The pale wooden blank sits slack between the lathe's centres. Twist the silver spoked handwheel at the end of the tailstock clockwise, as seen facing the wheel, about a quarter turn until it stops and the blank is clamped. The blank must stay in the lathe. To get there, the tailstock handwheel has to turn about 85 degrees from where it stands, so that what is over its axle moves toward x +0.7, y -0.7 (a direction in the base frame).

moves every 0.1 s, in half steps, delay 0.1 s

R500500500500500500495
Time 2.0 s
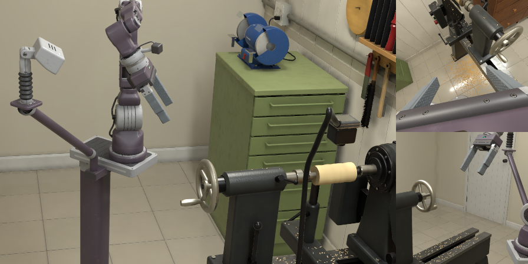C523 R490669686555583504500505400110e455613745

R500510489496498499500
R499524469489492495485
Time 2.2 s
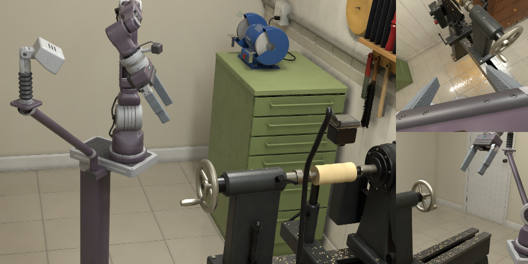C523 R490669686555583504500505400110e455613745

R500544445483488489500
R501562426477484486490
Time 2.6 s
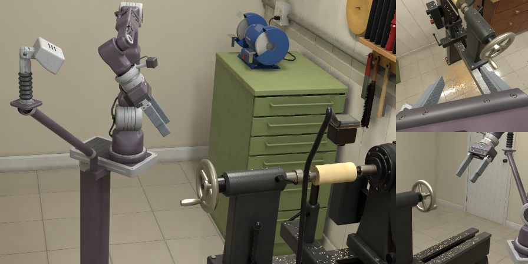C523 R490679674562579499510491401085e456613736

R510576415469480484500
R514578416469482484491e514528396
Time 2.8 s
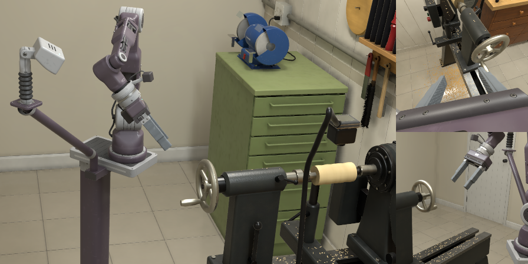C523 R491687665566575497517481403075e457614726

R520580416469480484500e515538389
R524580420469480484494e518550387
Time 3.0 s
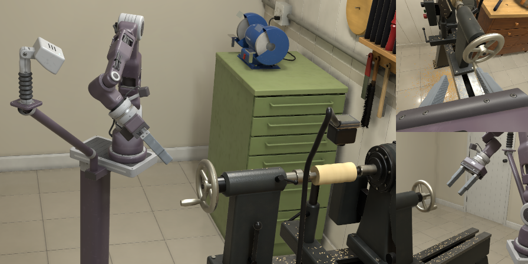C523 R493695657571570493522469407066e458617716

R524570432471482486500
R523558447477486489500
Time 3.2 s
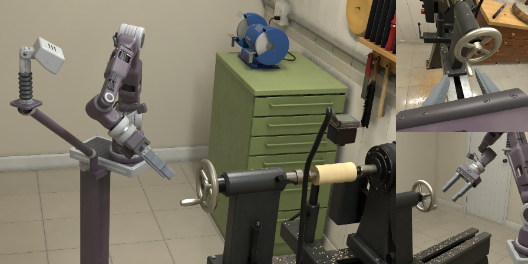C523 R495703649576565492526459413060e460622704

R518536467486492495500e508530455
R508516486
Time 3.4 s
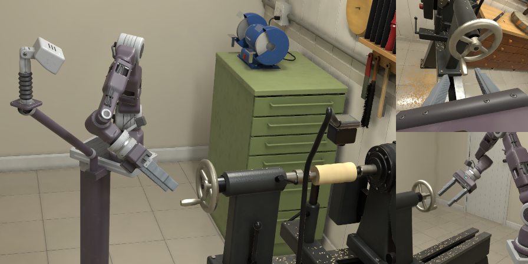C523 R497708644578562491529452417060e460626695

R503504497497500500500
hold
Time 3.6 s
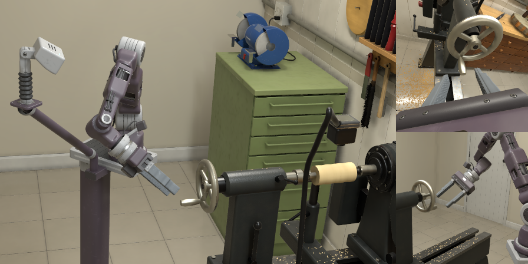C523 R498709643578562491529450418060e461628693

hold
R511506500500500500497
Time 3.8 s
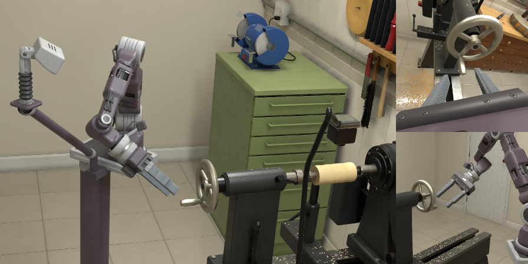C523 R498709643578561490529450418060e461628693

R523514497500500500490
R535526495
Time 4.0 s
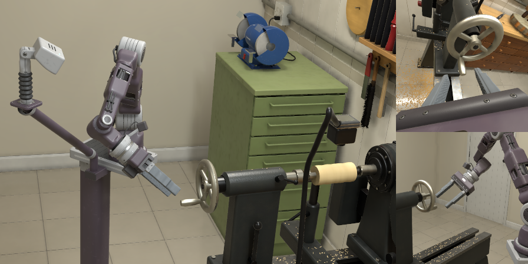C523 R499710643578561490529450419060e462628693

R541532495500500500484
R545534494
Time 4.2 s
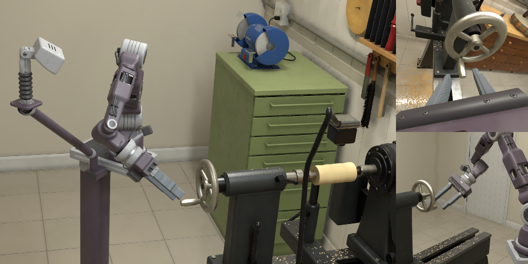C523 R502712643578561490529450418050e463629692

R545534494500500500496
R538528495
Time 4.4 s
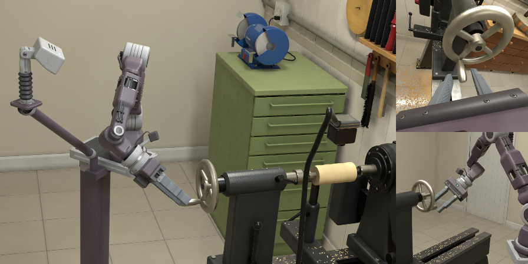C523 R508717642578561491529450418040e465631690

R528522497
R516512498
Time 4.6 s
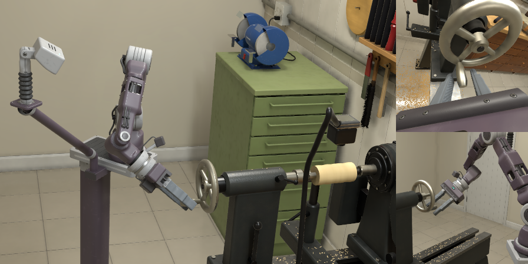C523 R511719642578561491529450418040e467633688

hold
hold
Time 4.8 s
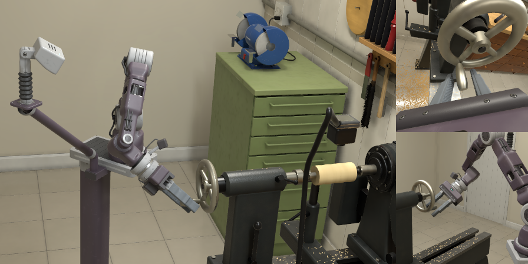C523 R513721641578561491529450418040e468634687

R500500500500500500474
hold
hold
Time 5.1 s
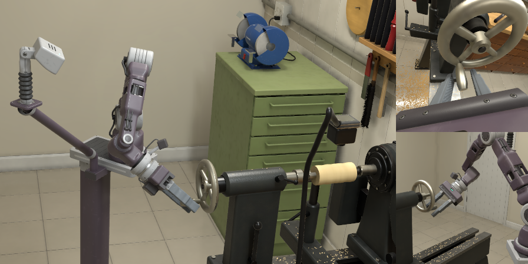C523 R513721641578561491529450418040e468634687

hold
hold
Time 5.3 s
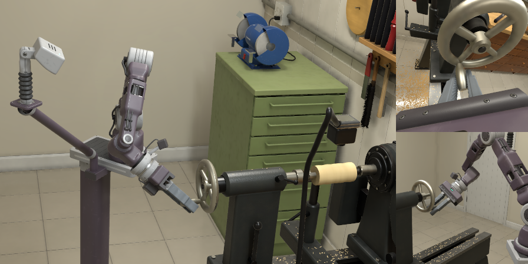C523 R513721641578561491529450419021e468634687

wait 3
R497496509504500501500
R492490517509500503500
R491482527513500504500
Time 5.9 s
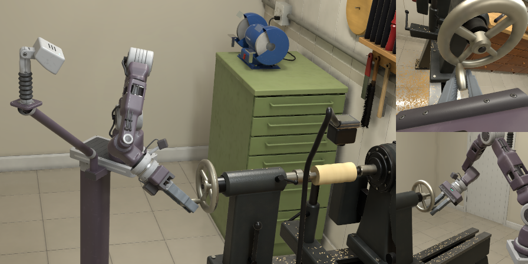C523 R513721641578561491529450418021e468633687

R488474533514500505500
R488468533516500504500
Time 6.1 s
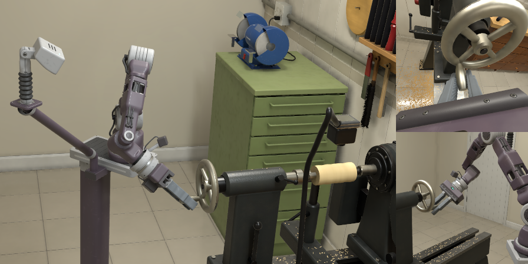C523 R512719644577563494530455416020e468632689

R489464528516500504500
R491460524517500505500
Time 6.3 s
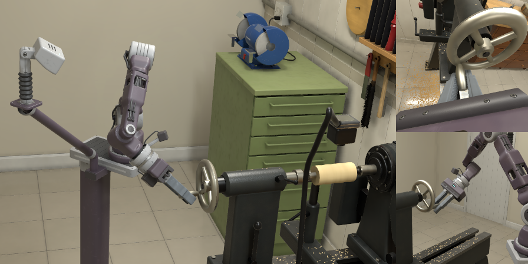C523 R511717647576565497531460414021e469630692

R492456520516498507500
R495456514514500505500
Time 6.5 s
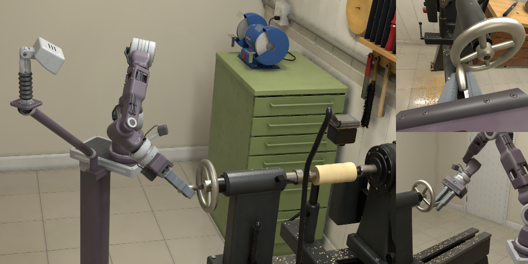C523 R510714649575566501531466411021e469628694

R496456510516500504500
R499454504516500504500
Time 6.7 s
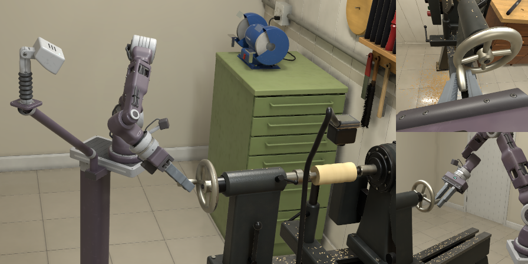C523 R509709651573568505533472410020e469627697

R500454500516500504500
R499454496513500504500
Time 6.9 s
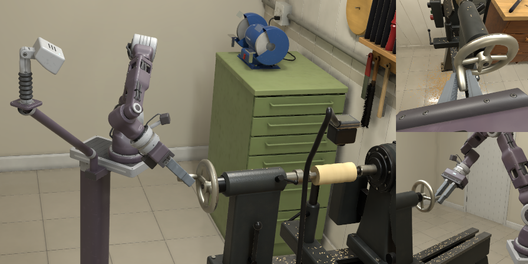C523 R509705652571569510533479408021e469626697

R500464494509500503500
R499480499
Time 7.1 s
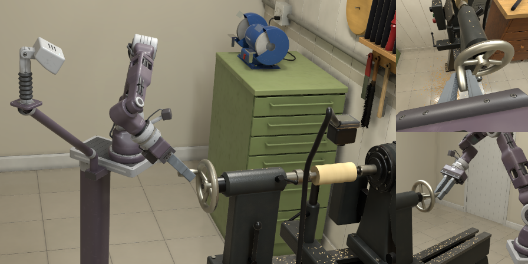C523 R509700652569570515534486407021e470627697

R497490500501502499500
hold
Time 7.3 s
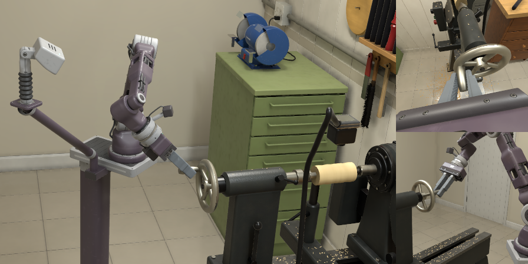C523 R509698651569571516534488407020e470627697

hold
R499498501500500500526
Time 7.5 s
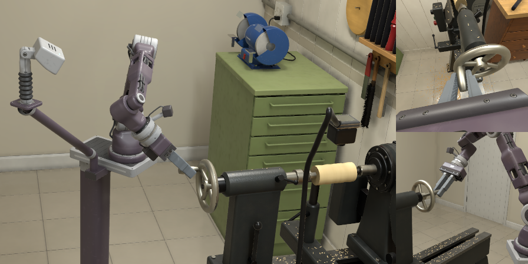C523 R509698651569570516534488407020e470627697

hold
hold
hold
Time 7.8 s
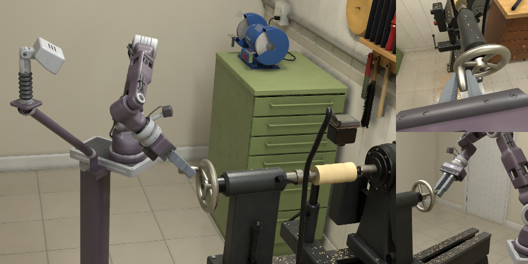C523 R509698651569570516534488407020e470627697

hold
hold
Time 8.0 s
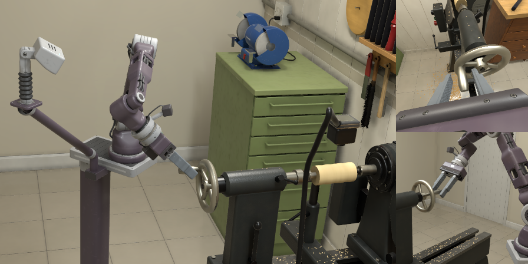C523 R509698652569570516534488407046e470627697

R499502499500500500511
R483496495
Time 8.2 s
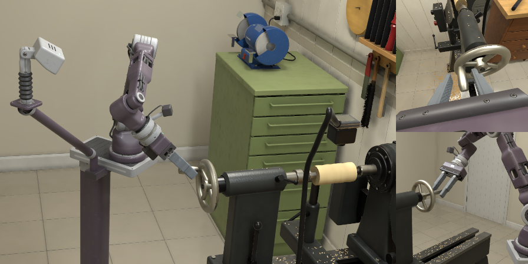C523 R509698652569570516534488407046e470627697

R464490488500500500521
R442480480
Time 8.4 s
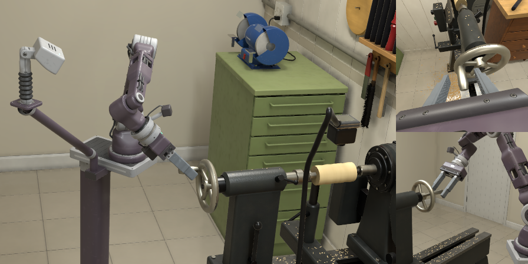C523 R508698651569570516534488407057e469627696

R426474476500500500521
R419468475
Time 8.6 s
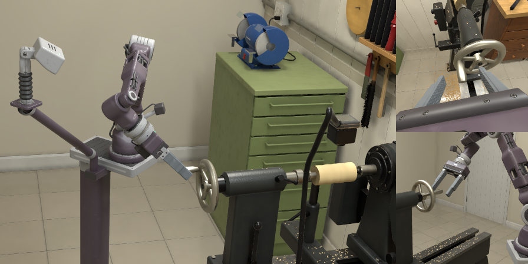C523 R502696649569570516534488407078e467627695

R423466476500500500512
R437470479
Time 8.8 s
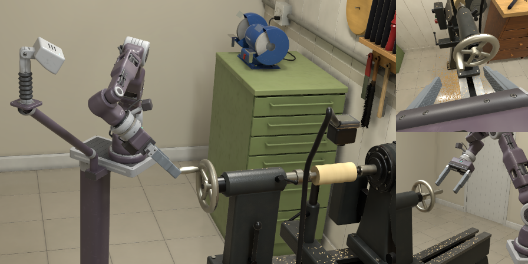C523 R494692647569570516534488407099e463628693

R452476484
R474486492
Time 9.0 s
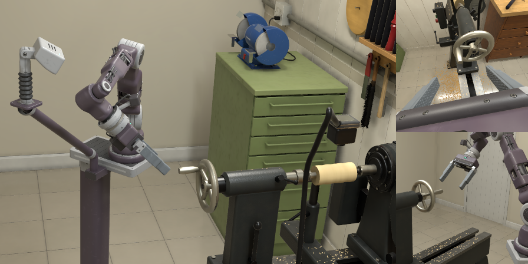C523 R487689644569570516534488407110e460630691

hold
hold
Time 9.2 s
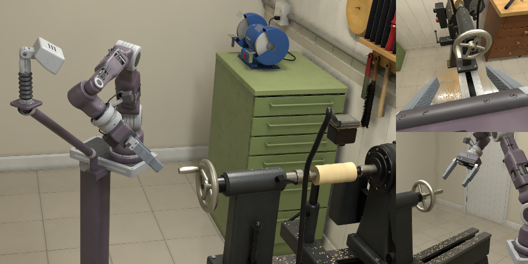C523 R484687643569570516534488407110e458630690

hold
hold
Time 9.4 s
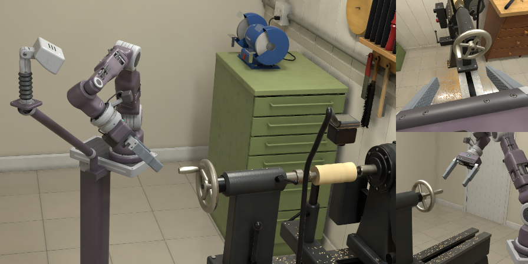C523 R484687643569570516534488407110e458630690

hold
hold
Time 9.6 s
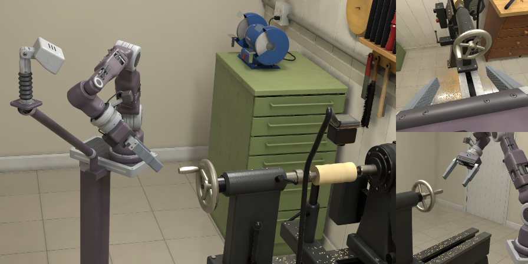C523 R484687643569570516534488407110e458630690

hold
hold
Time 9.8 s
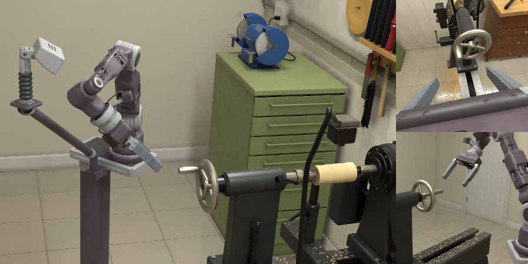C523 R484687643569570516534488407110e458630690

hold
hold
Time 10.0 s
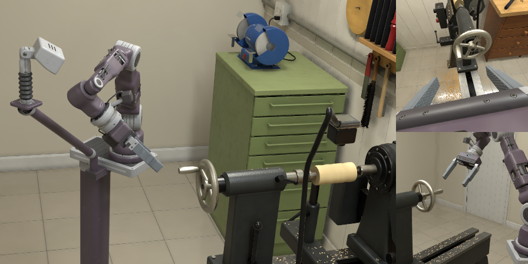C523 R484687643569570516534488407110e458630690

hold
hold
